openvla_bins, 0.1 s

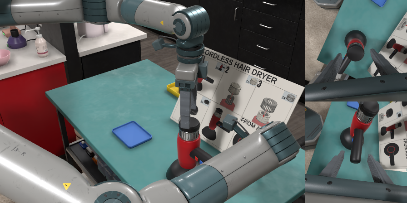R 180 170 896, -20 35 92, 79 -50 36, 70. L 99 34 953, 4 85 53, 27 -52 81, 85. Base. Camera 770, -3 -85 -53

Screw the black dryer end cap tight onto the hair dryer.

127 123 111 128 128 128 139 120 116 132 127 135 122 169 128 128 128
